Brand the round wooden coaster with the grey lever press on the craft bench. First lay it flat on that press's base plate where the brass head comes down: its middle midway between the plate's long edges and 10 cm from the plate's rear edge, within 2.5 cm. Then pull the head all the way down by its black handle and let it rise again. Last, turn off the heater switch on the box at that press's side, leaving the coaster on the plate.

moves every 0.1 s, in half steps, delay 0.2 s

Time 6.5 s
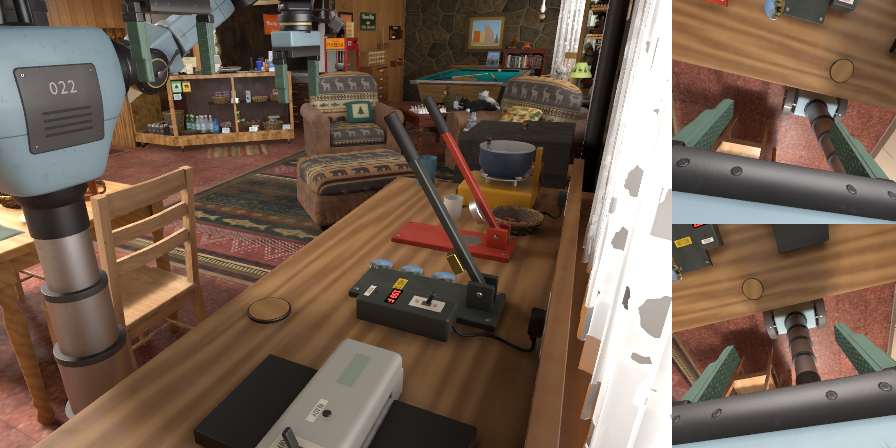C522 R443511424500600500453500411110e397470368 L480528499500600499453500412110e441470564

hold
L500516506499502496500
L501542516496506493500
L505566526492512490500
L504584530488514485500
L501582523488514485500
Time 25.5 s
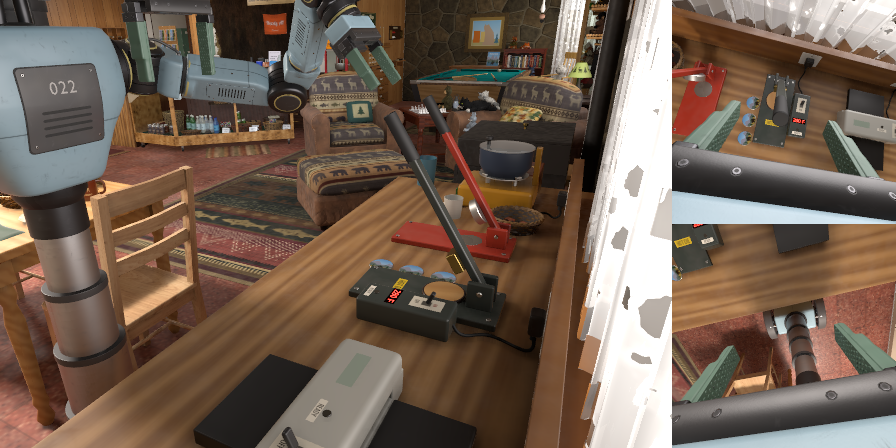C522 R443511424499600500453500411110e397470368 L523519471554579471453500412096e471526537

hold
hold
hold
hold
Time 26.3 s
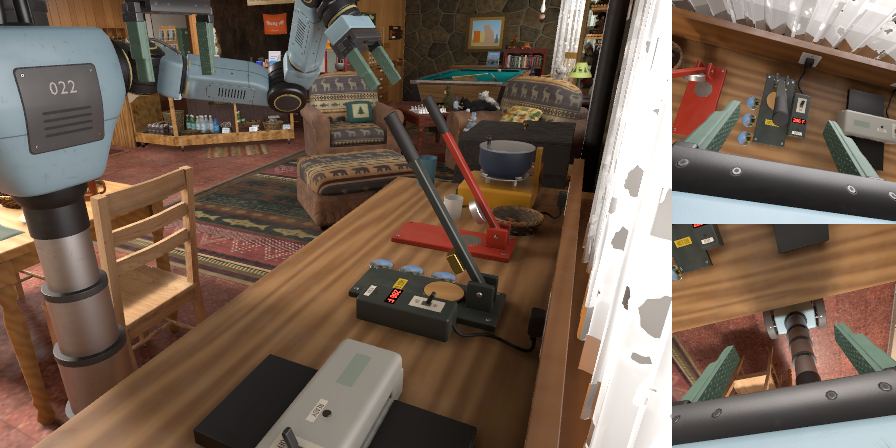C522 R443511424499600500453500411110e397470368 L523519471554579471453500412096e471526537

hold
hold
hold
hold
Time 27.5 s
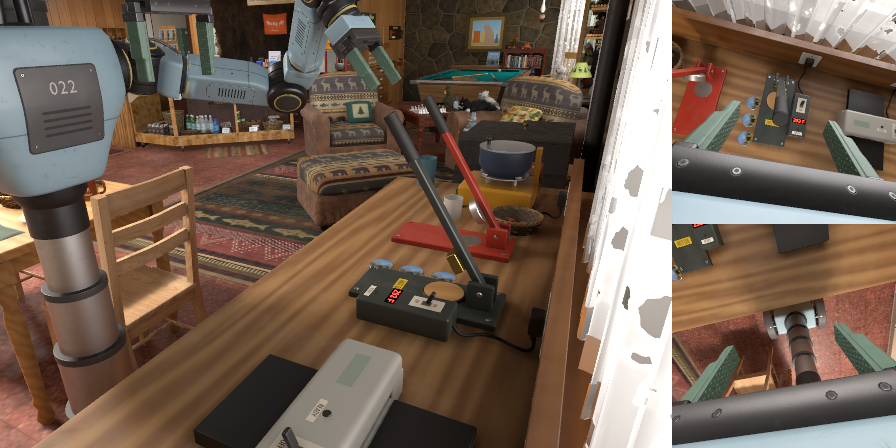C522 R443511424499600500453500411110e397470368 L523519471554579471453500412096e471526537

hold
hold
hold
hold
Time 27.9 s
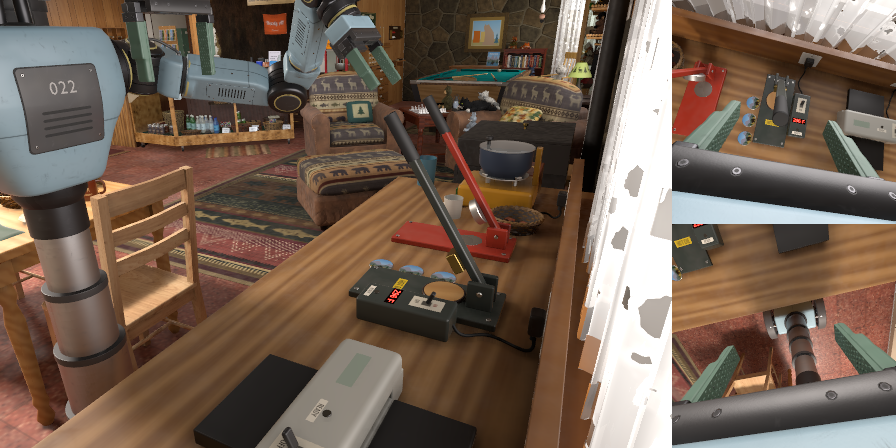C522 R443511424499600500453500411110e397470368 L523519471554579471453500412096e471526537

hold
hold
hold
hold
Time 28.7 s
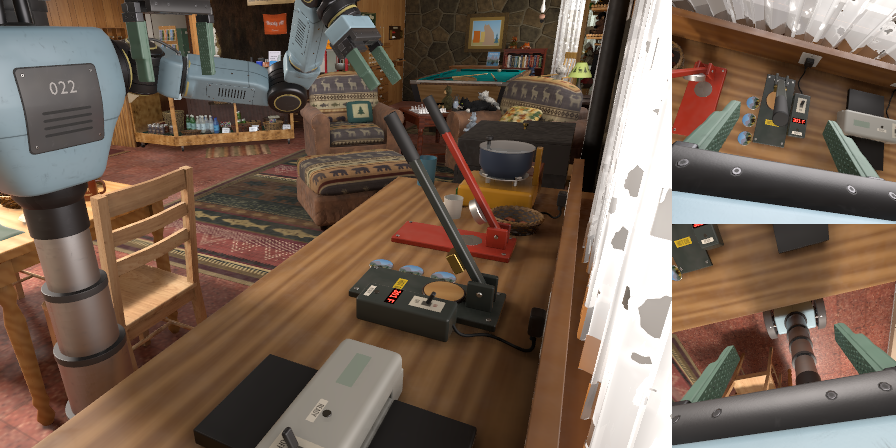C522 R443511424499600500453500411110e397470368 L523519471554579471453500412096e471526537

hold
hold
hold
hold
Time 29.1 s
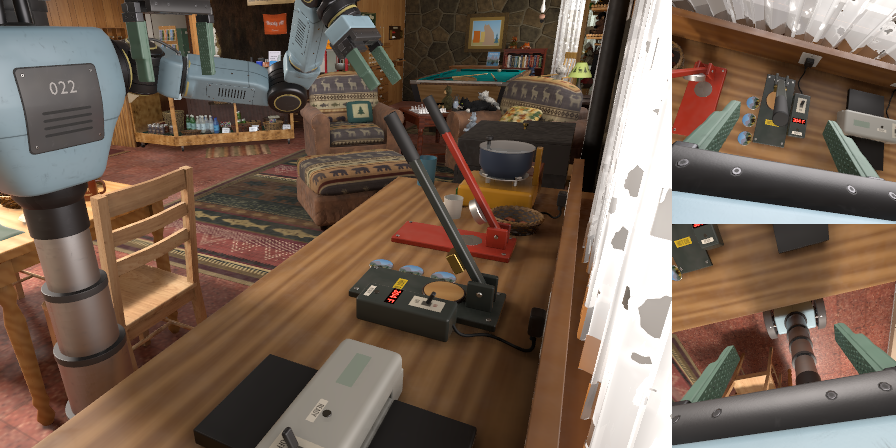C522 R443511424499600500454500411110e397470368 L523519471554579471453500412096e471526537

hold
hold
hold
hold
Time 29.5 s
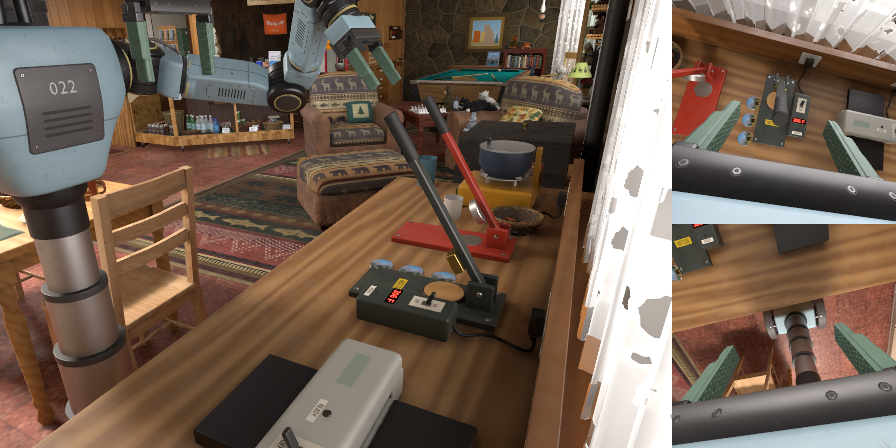C522 R443511424499600500453500411110e397470368 L523519471554579471453500412096e471526537

hold
hold
hold
hold
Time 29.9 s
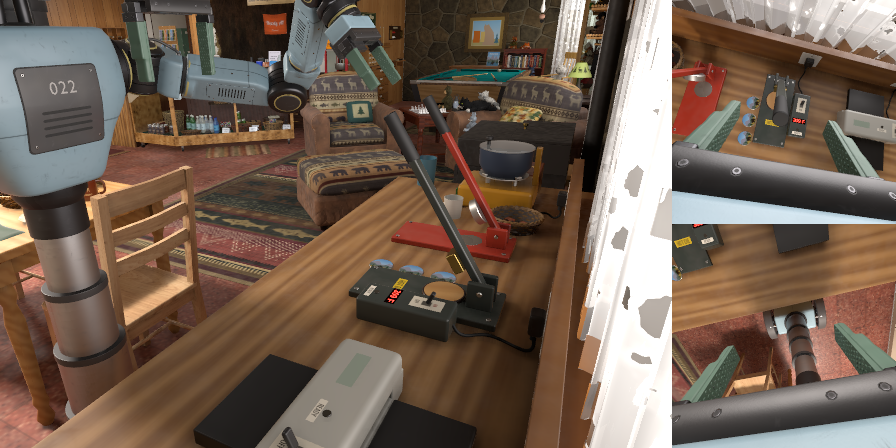C522 R443511424499600500453500411110e397470368 L523519471554579471453500412096e471526537

hold
hold
hold
hold
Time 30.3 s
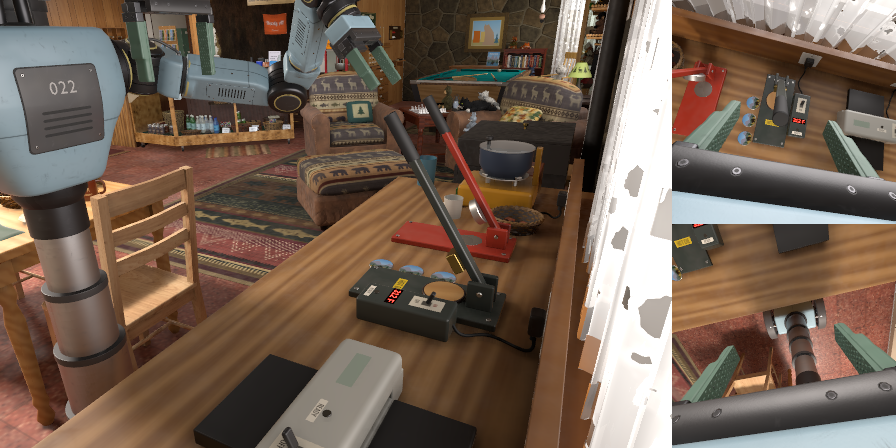C522 R443511424499600500454500411110e397470368 L523519471554579471453500412096e471526537

hold
hold
hold
hold
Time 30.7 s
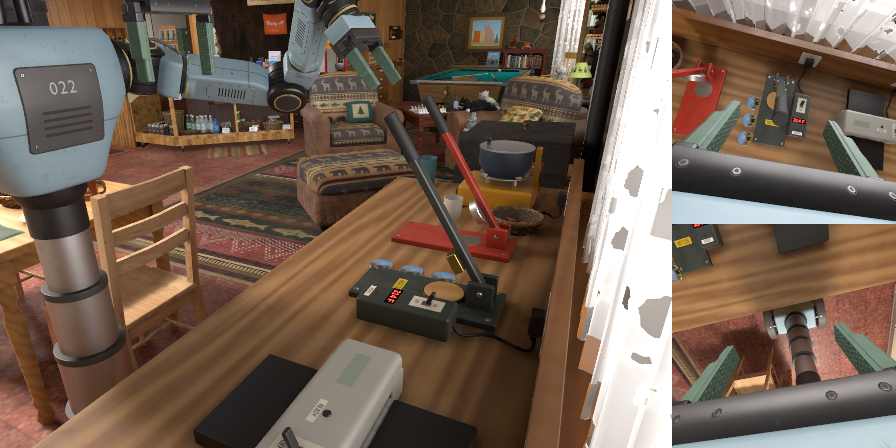C522 R443511424499600500453500411110e397470368 L523519471554579471453500412096e471526537

hold
hold
hold
hold
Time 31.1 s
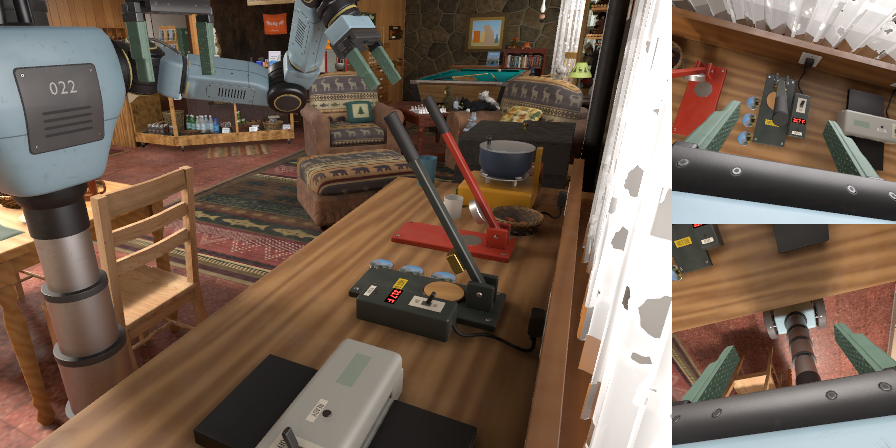C522 R443511424499600500453500411110e397470368 L523519471554579471453500412096e471526537

hold
hold
hold
hold
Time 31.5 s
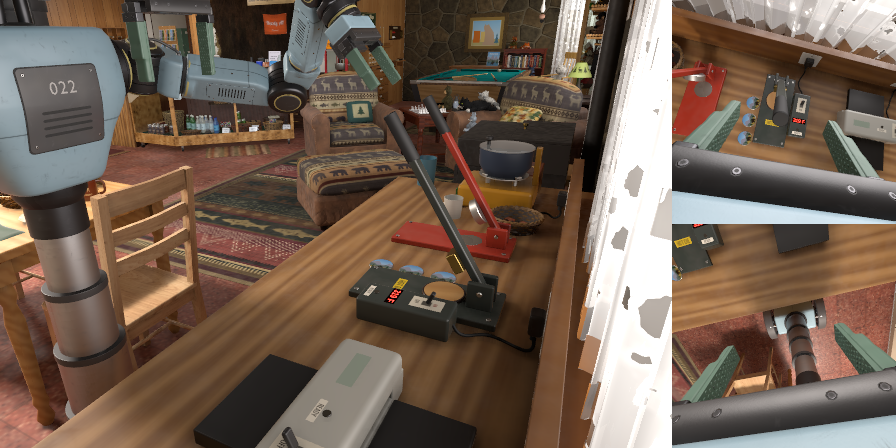C522 R443511424499600500454500411110e397470368 L523519471554579471453500412096e471526537

hold
hold
hold
hold
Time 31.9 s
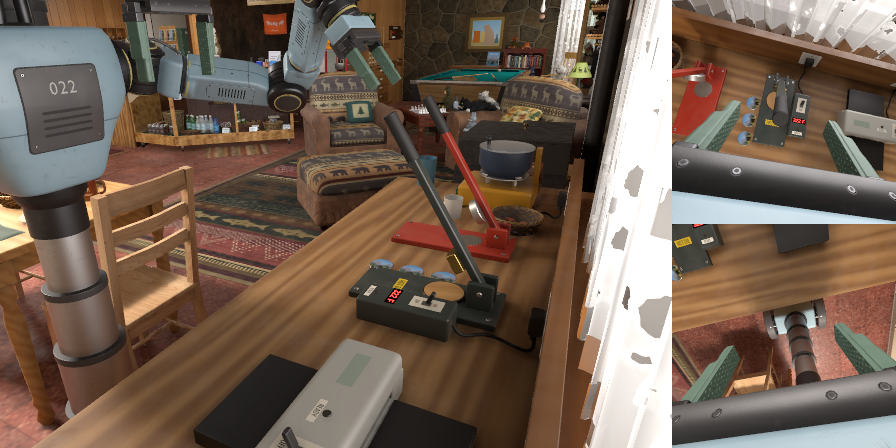C522 R443511424499600500453500411110e397470368 L523519471554579471453500412096e471526537

hold
hold
hold
hold
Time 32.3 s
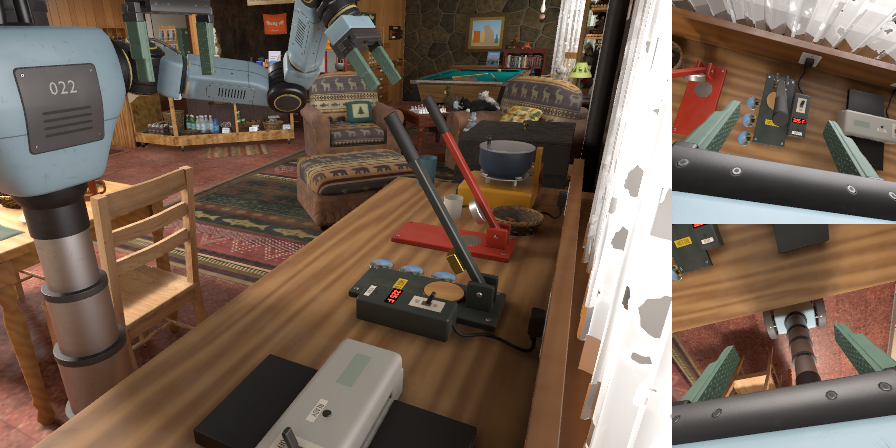C522 R443511424499600500453500411110e397470368 L523519471554579471453500412096e471526537

hold
hold
hold
hold
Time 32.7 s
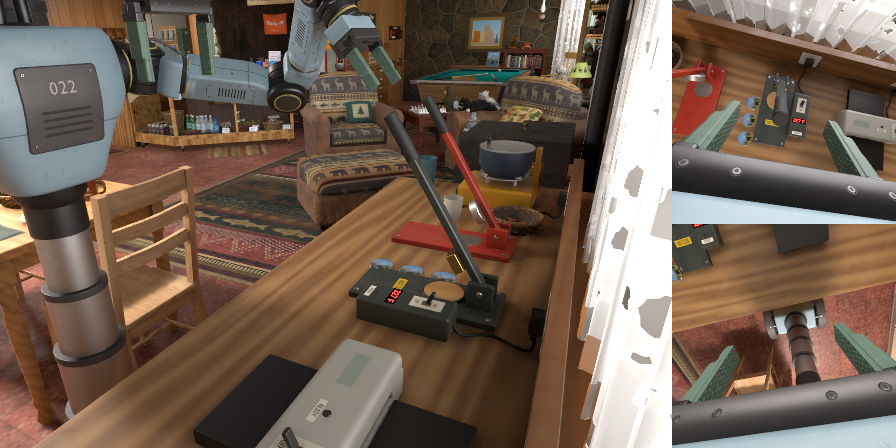C522 R443511424499600500453500411110e397470368 L523519471554579471453500412096e471526537

hold
hold
hold
hold
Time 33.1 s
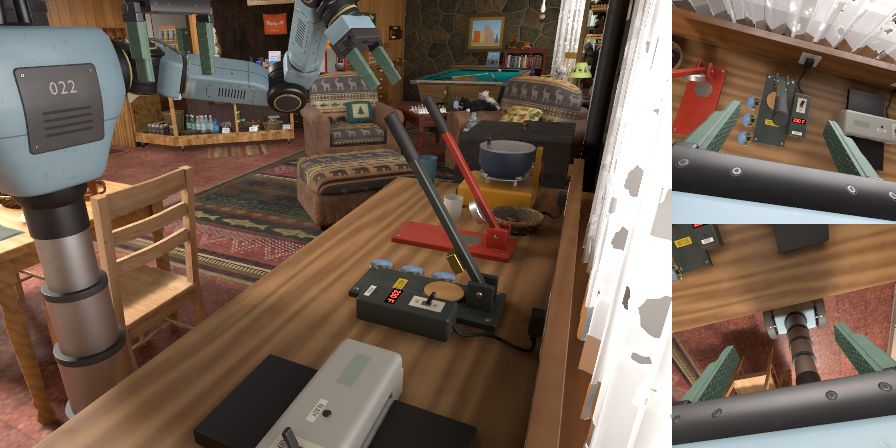C522 R443511424499600500453500411110e397470368 L523519471554579471453500412096e471526537

hold
hold
hold
hold
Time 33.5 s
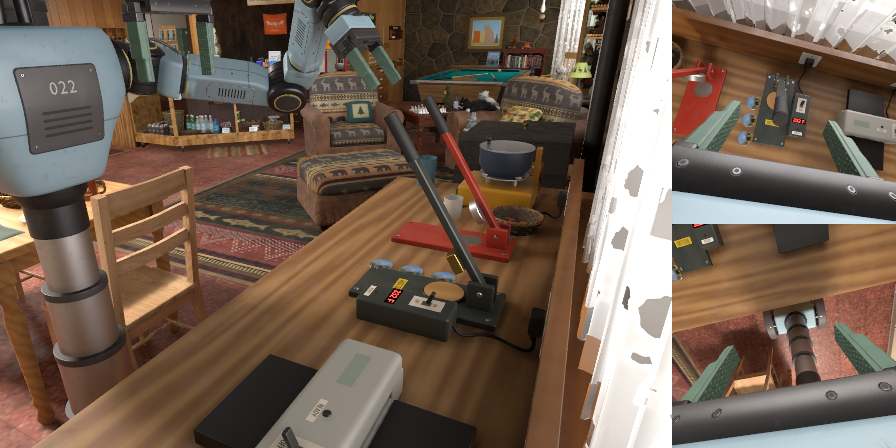C522 R443511424499600500453500411110e397470368 L523519471554579471453500412096e471526537

hold
hold
hold
hold
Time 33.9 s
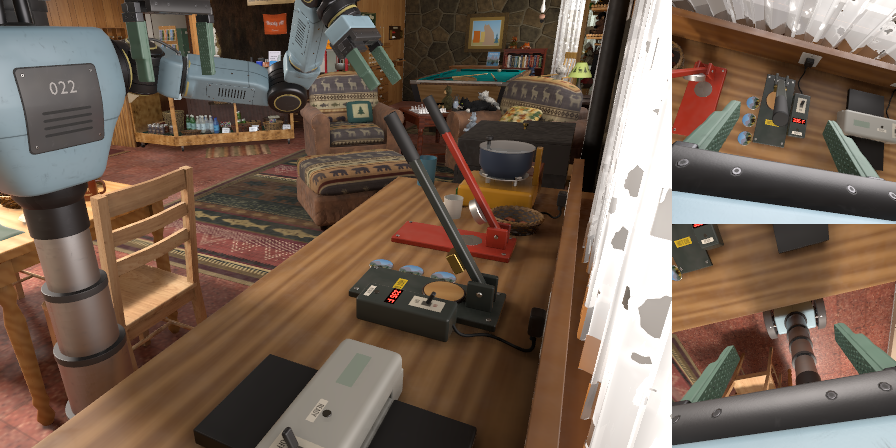C522 R443511424499600500453500411110e397470368 L523519471554579471453500412096e471526537

hold
hold
hold
hold
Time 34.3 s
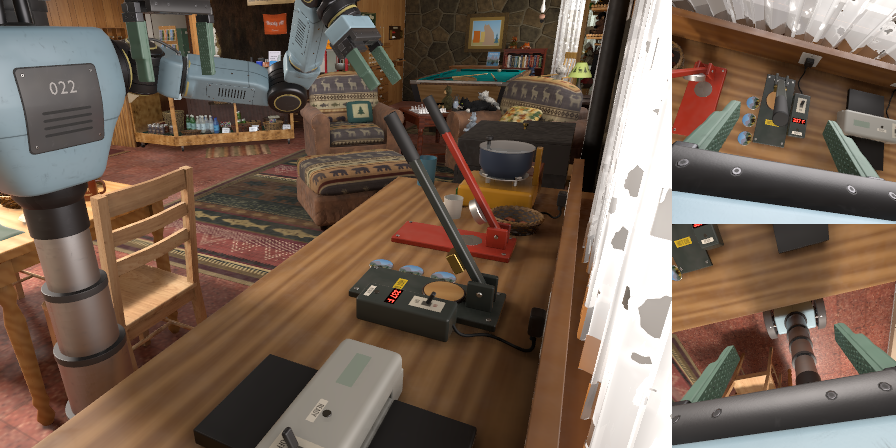C522 R443511424499600500453500411110e397470368 L523519471554579471453500412096e471526537

hold
hold
hold
hold
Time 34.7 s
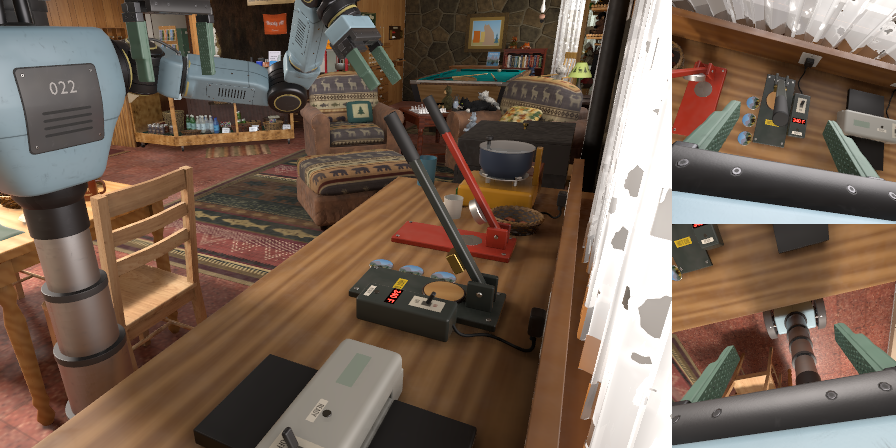C522 R443511424499600500454500411110e397470368 L523519471554579471453500412096e471526537

hold
hold
hold
hold
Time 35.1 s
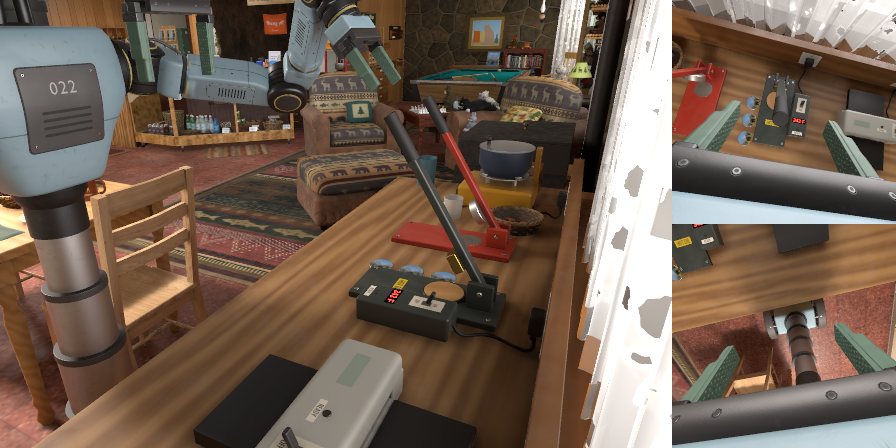C522 R443511424499600500453500411110e397470368 L523519471554579471453500412096e471526537

hold
hold
hold
hold
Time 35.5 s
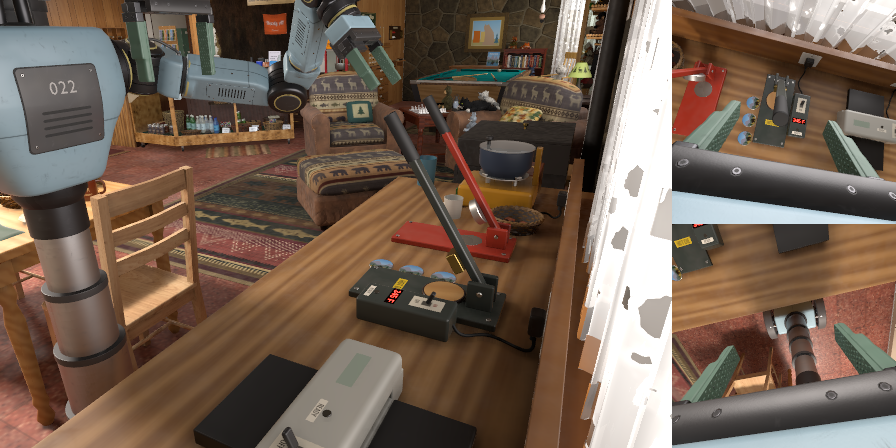C522 R443511424499600500453500411110e397470368 L523519471554579471453500412096e471526537

hold
hold
hold
hold
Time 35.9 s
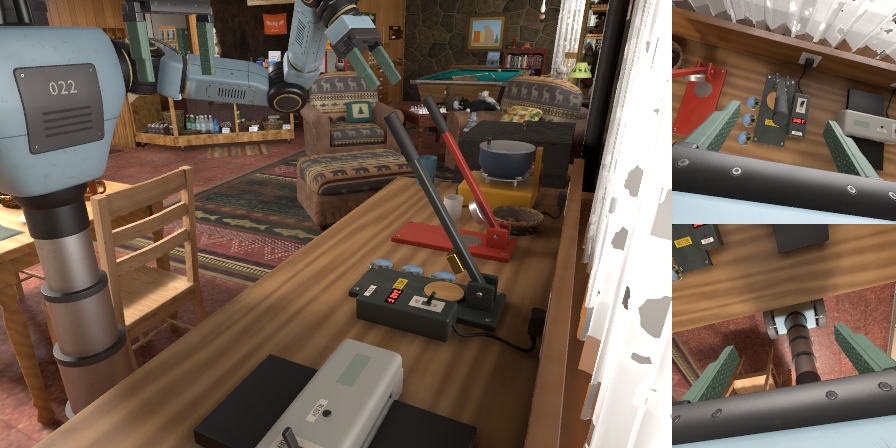C522 R443511424499600500453500411110e397470368 L523519471554579471453500412096e471526537

hold
hold
hold
hold
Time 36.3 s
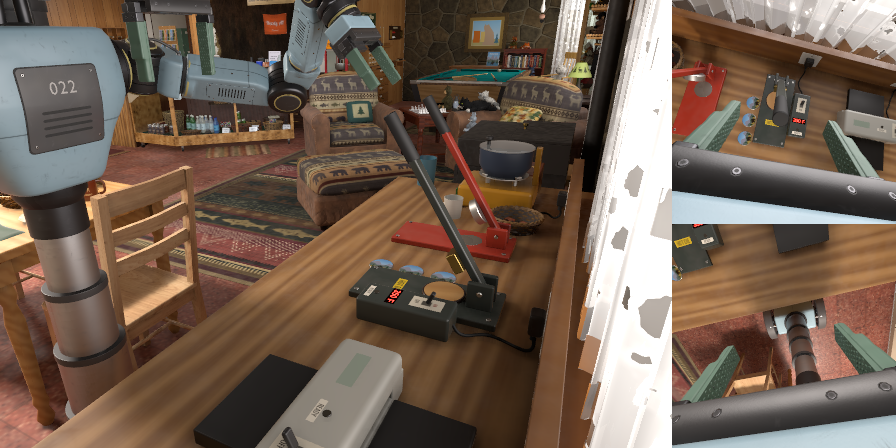C522 R443511424499600500453500411110e397470368 L523519471554579471453500412096e471526537

hold
hold
hold
hold
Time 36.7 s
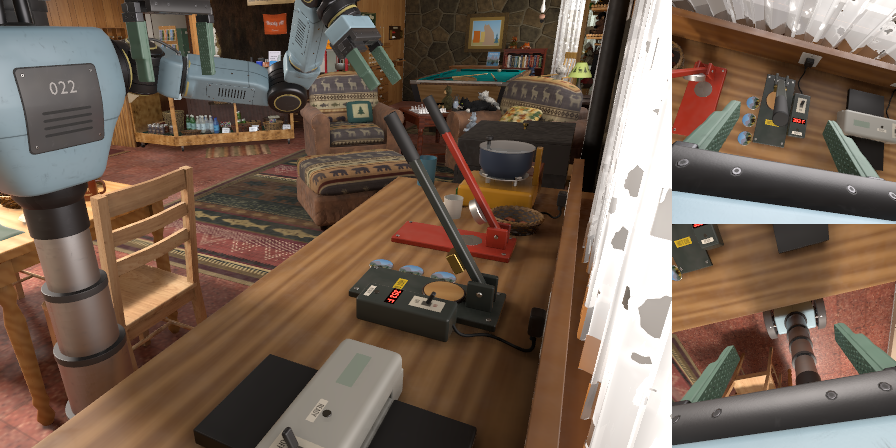C522 R443511424499600500453500411110e397470368 L523519471554579471453500412096e471526537

hold
hold
hold
hold
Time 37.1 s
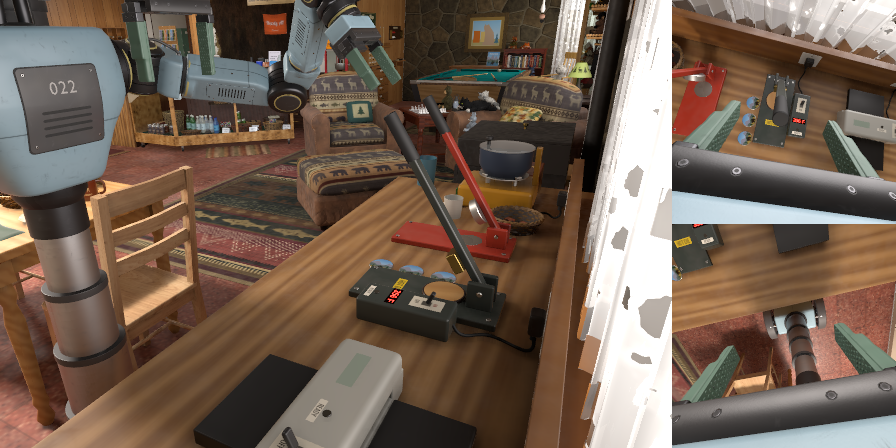C522 R443511424499600500453500411110e397470368 L523519471554579471453500412096e471526537

hold
hold
hold
hold
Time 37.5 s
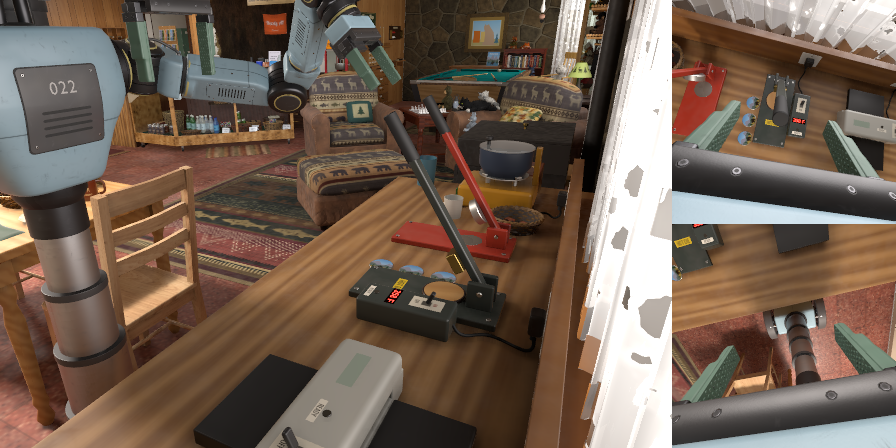C522 R443511424499600500453500411110e397470368 L523519471554579471453500412096e471526537

hold
hold
hold
hold
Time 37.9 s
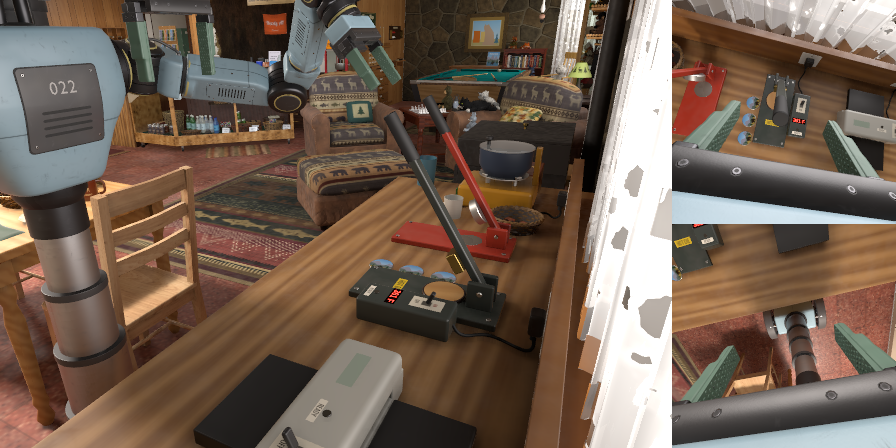C522 R443511424499600500453500411110e397470368 L523519471554579471453500412096e471526537

hold
hold
hold
hold
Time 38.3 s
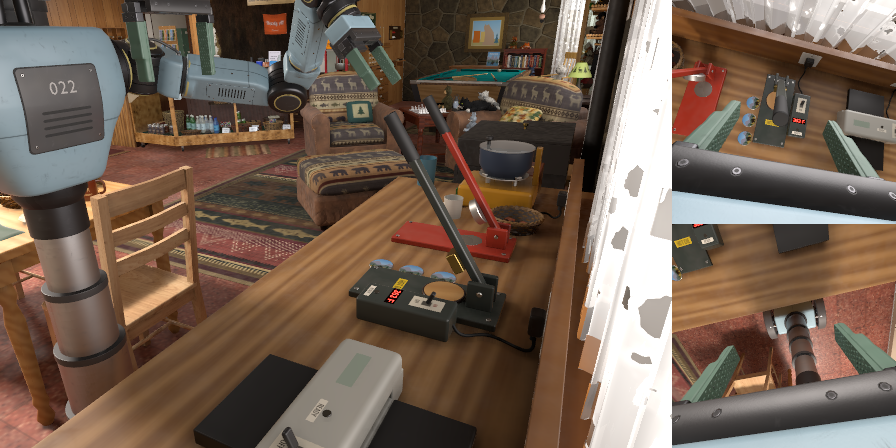C522 R443511424499600500453500411110e397470368 L523519471554579471453500412096e471526537

hold
hold
hold
hold
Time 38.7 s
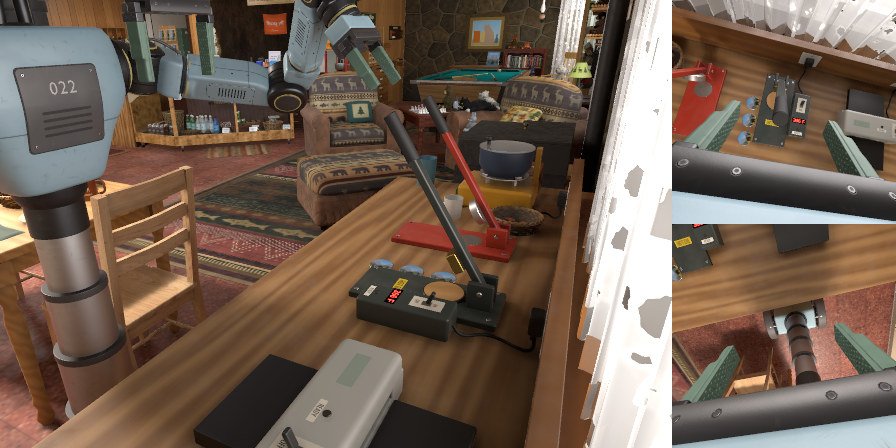C522 R443511424499600500453500411110e397470368 L523519471554579471453500412096e471526537

hold
hold
hold
hold
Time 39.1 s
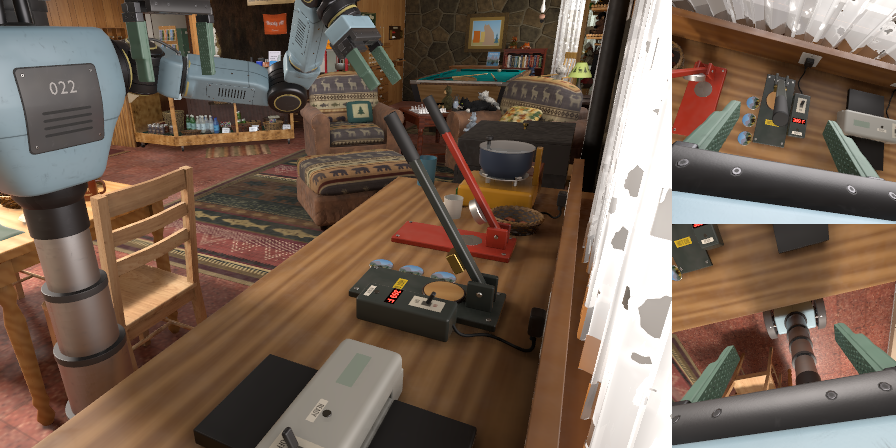C522 R443511424499600500453500411110e397470368 L523519471554579471453500412096e471526537

hold
hold
hold
hold
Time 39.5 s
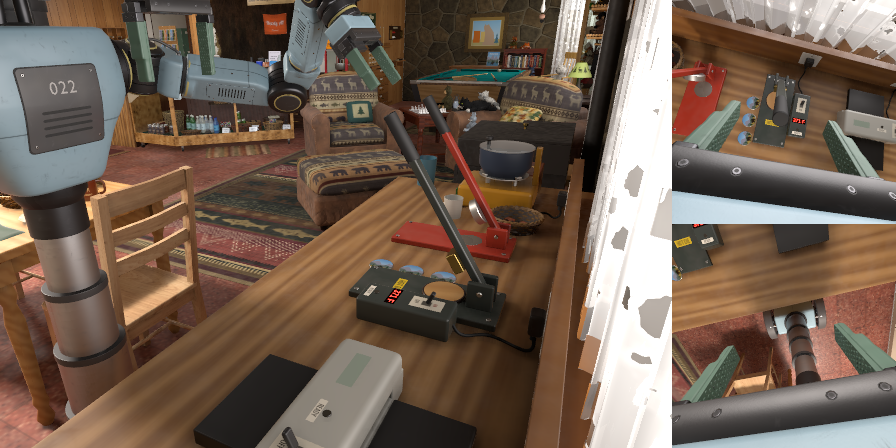C522 R443511424499600500453500411110e397470368 L523519471555579471453500412096e471526537

hold
hold
hold
hold
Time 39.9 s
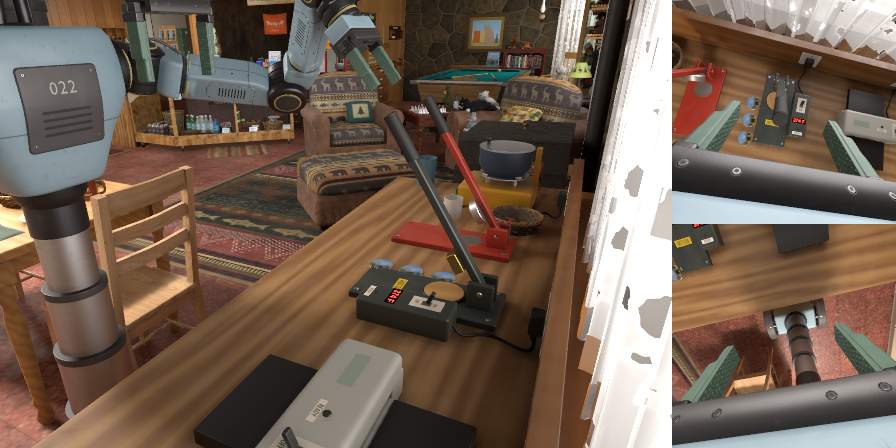C522 R443511424499600500453500411110e397470368 L523519471554579471453500412096e471526537

hold
hold
hold
hold
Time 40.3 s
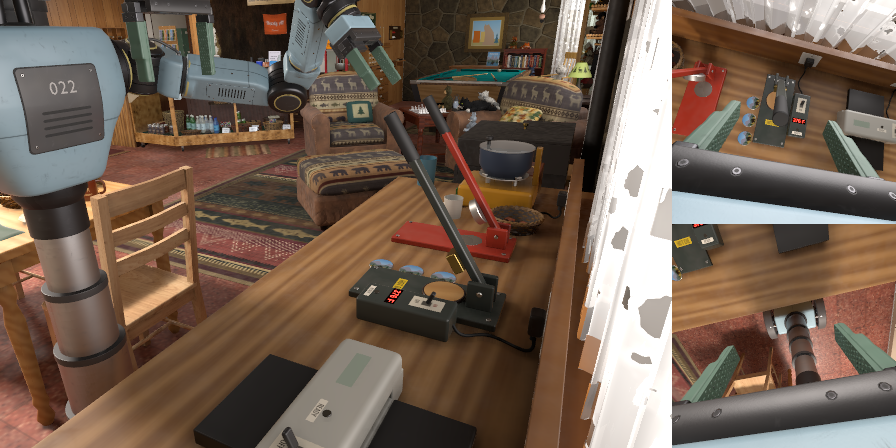C522 R443511424499600500454500411110e397470368 L523519471554579471453500412096e471526537

hold
hold
hold
hold
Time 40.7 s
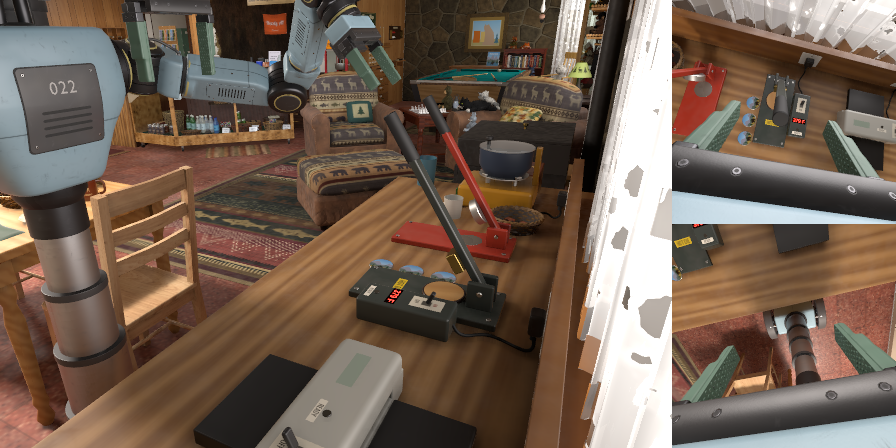C522 R443511424499600500453500411110e397470368 L523519471554579471453500412096e471526537

hold
hold
hold
hold
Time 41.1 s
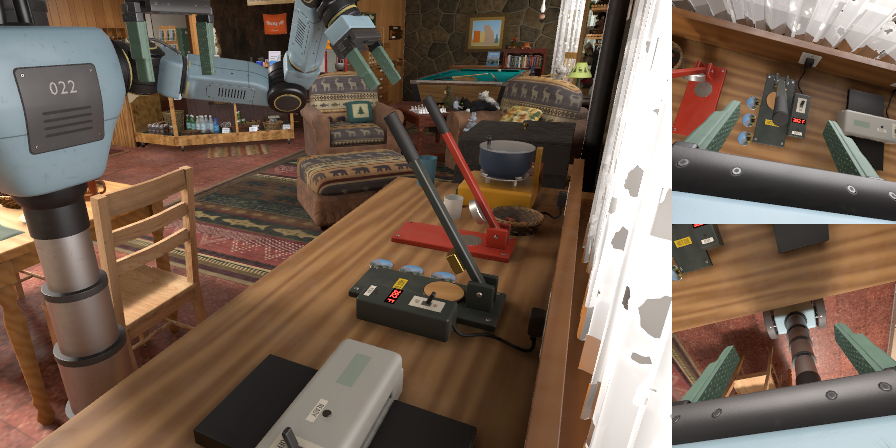C522 R443511424499600500453500411110e397470368 L523519471554579471453500412096e471526537

hold
hold
hold
hold
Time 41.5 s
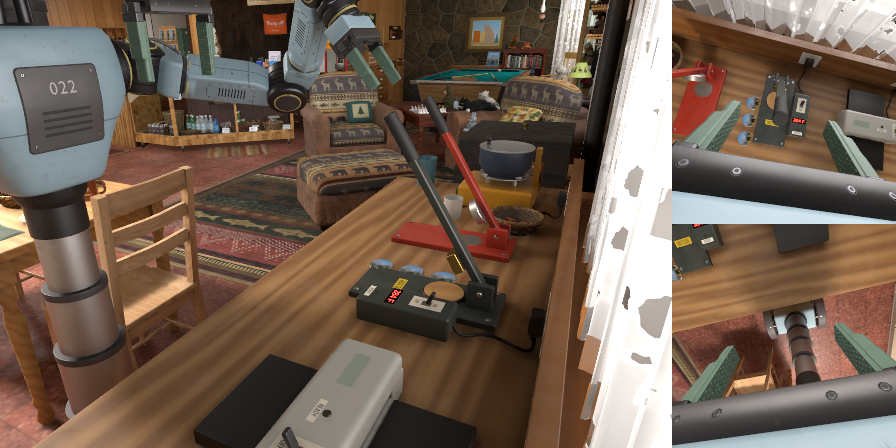C522 R443511424499600500453500411110e397470368 L523519471554579471453500412096e471526537

hold
hold
hold
hold
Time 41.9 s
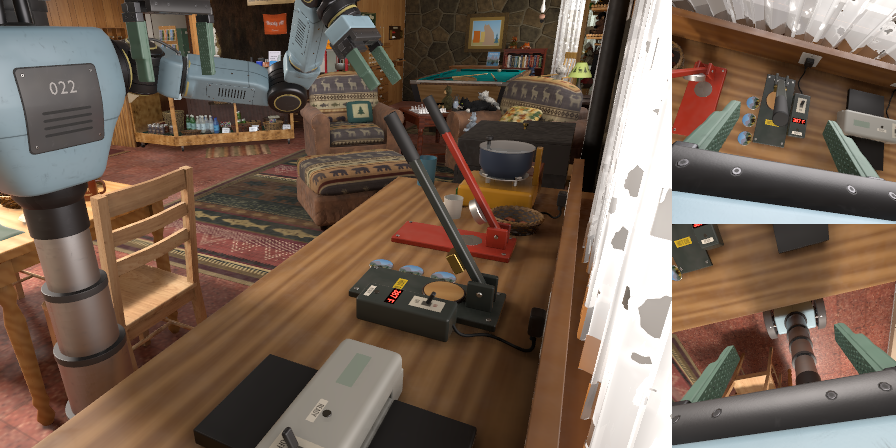C522 R443511424499600500453500411110e397470368 L523519471554579471453500412096e471526537

hold
hold
hold
hold
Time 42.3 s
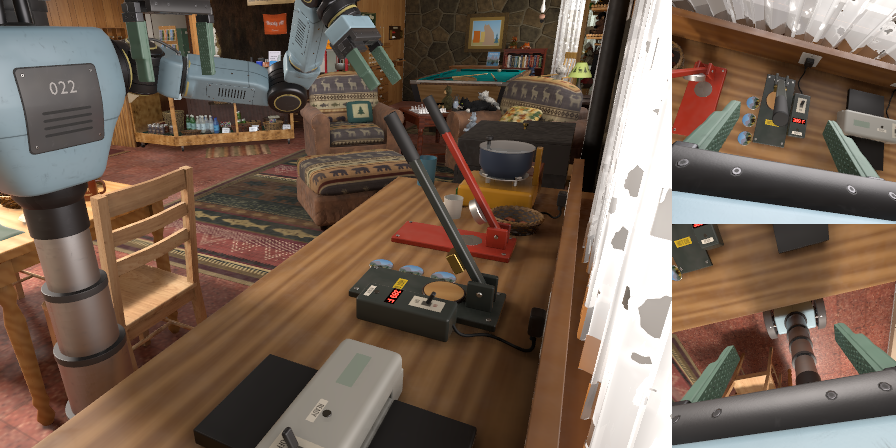C522 R443511424499600500453500411110e397470368 L523519471554579471453500412096e471526537

hold
hold
hold
hold
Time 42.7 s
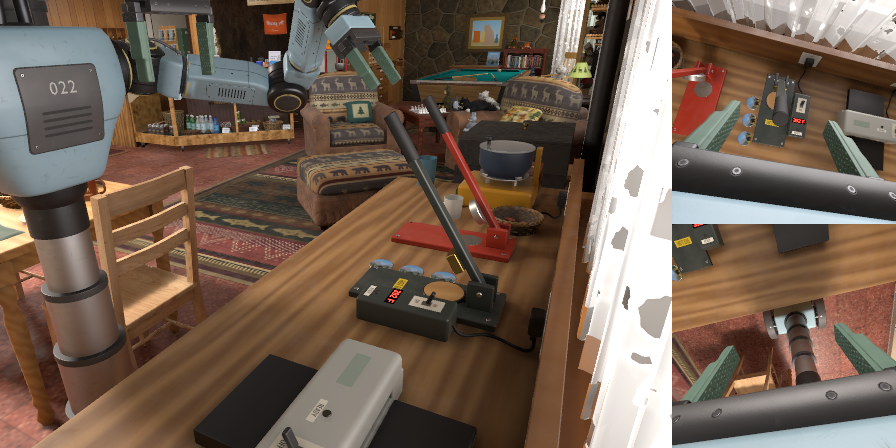C522 R443511424499600500454500411110e397470368 L523519471554579471453500412096e471526537

hold
hold
hold
hold
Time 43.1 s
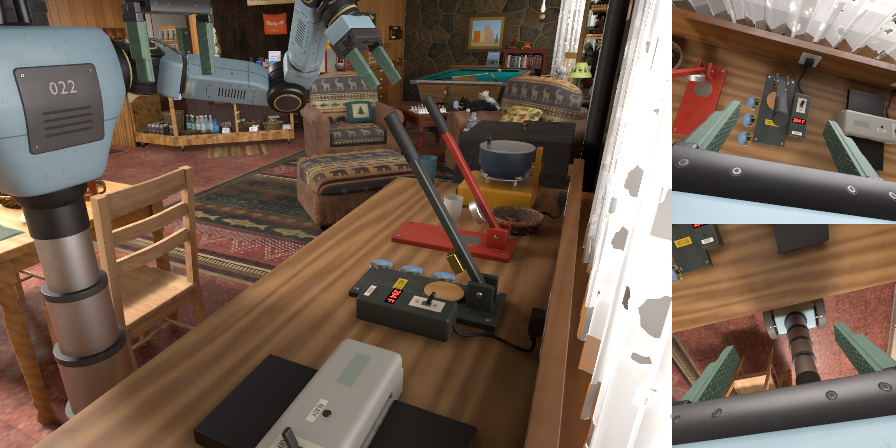C522 R443511424499600500453500411110e397470368 L523519471554579471453500412096e471526537

hold
hold
hold
hold
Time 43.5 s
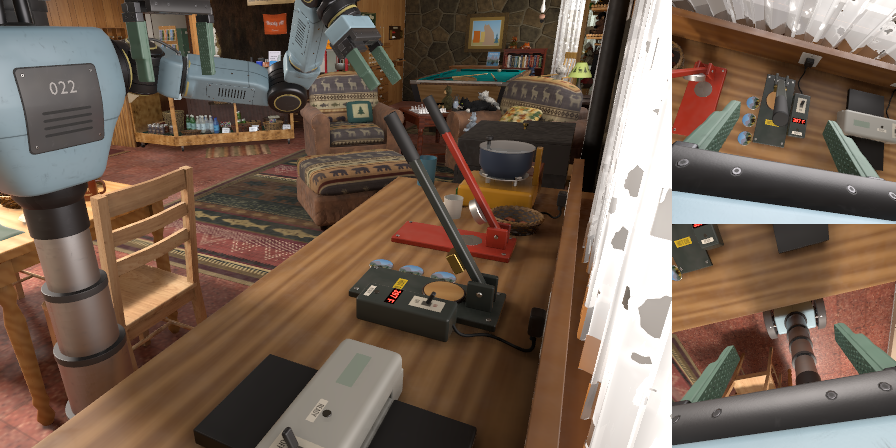C522 R443511424499600500453500411110e397470368 L523519471554579471453500412096e471526537

hold
hold
hold
hold
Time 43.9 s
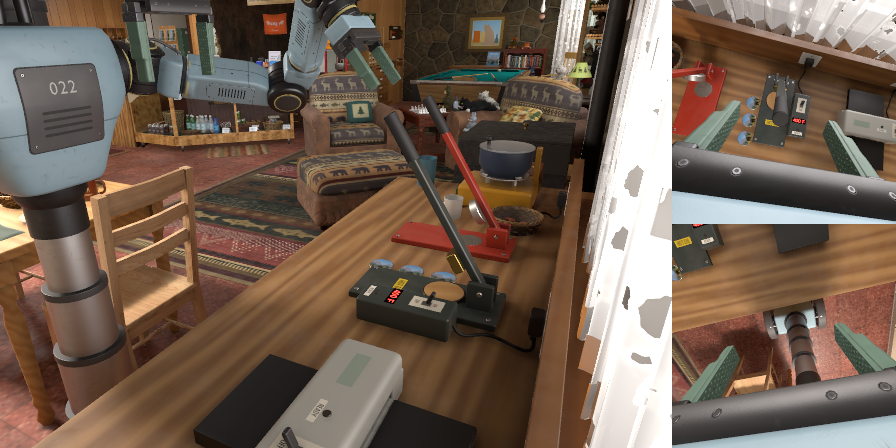C522 R443511424499600500453500411110e397470368 L523519471554579471453500412096e471526537

hold
hold
hold
hold
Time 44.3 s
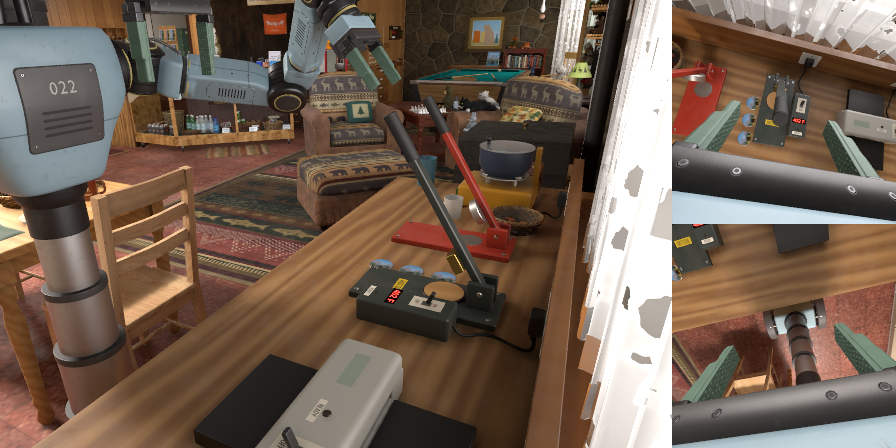C522 R443511424499600500453500411110e397470368 L523519471555579471453500412096e471526537

hold
hold
hold
hold
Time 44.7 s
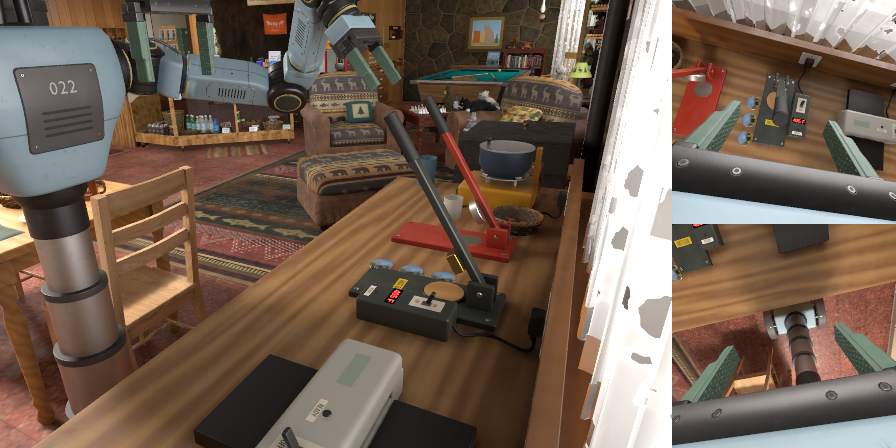C522 R443511424499600500453500411110e397470368 L523519471554579471453500412096e471526537

hold
hold
hold
hold
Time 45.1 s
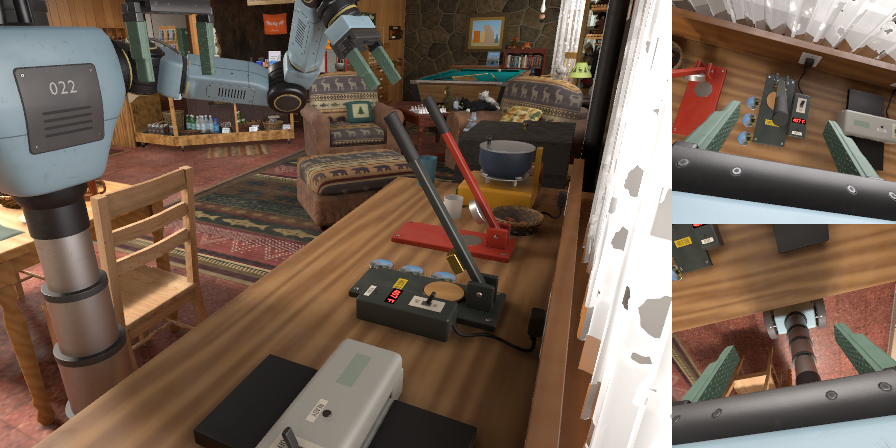C522 R443511424499600500453500411110e397470368 L523519471555579471453500412096e471526537

hold
hold
hold
hold
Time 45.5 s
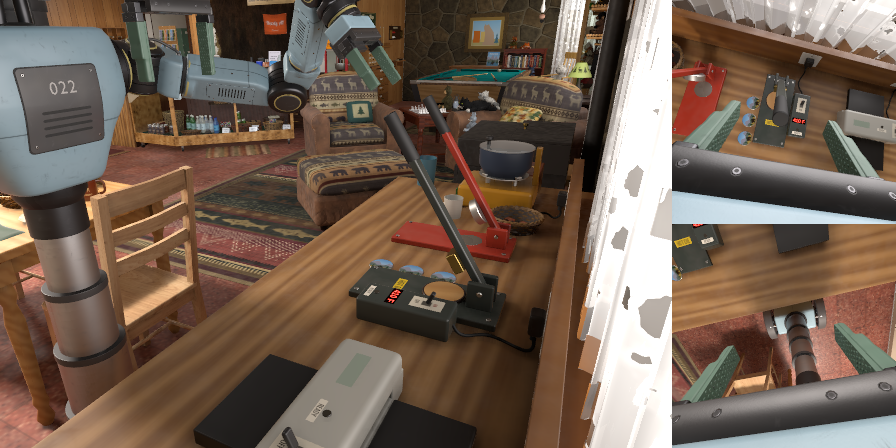C522 R443511424499600500453500411110e397470368 L523519471554579471453500412096e471526537

hold
hold
hold
hold
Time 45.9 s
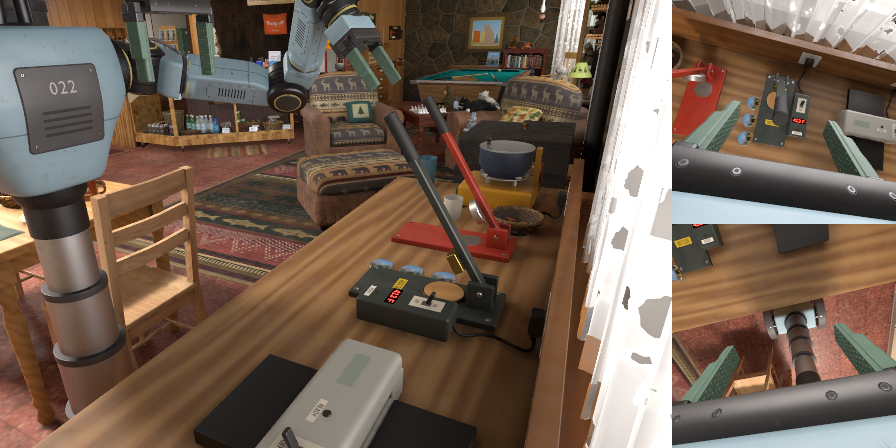C522 R443511424499600500453500411110e397470368 L523519471554579471453500412096e471526537

hold
hold
hold
hold
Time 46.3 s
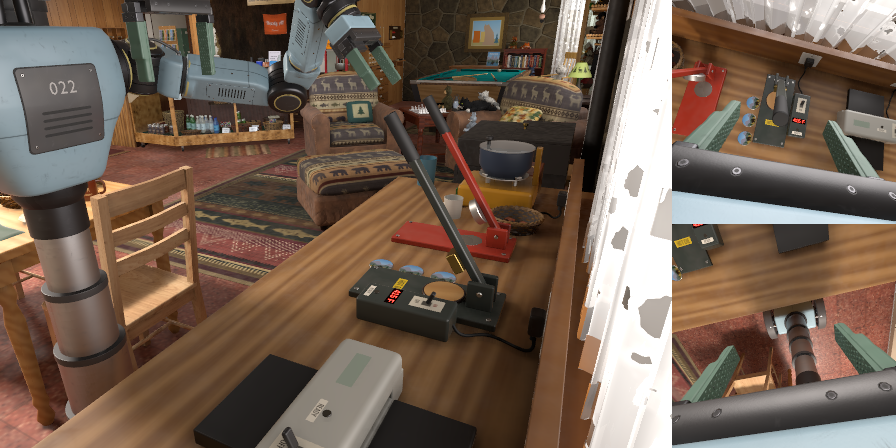C522 R443511424499600500453500411110e397470368 L523519471554579471453500412096e471526537

hold
hold
hold
hold
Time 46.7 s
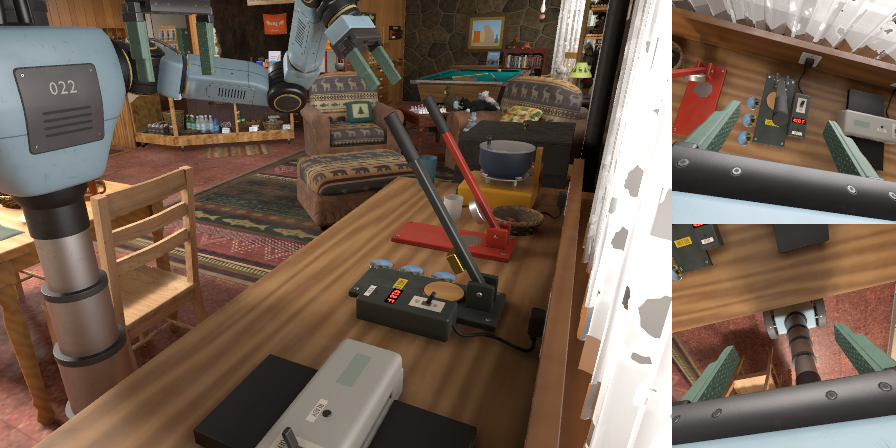C522 R443511424499600500453500411110e397470368 L523519471554579471453500412096e471526537

hold
hold
hold
hold
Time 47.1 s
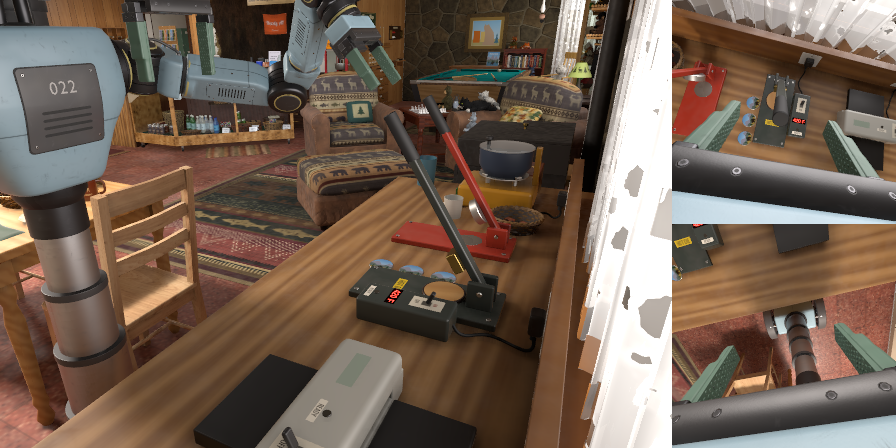C522 R443511424499600500453500411110e397470368 L523519471554579471453500412096e471526537

hold
hold
hold
hold
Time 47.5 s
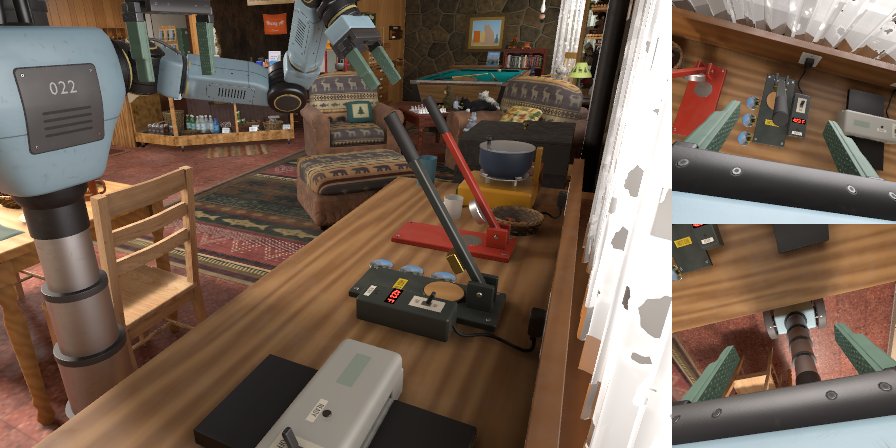C522 R443511424499600500453500411110e397470368 L523519471554579471453500412096e471526537

hold
hold
hold
hold
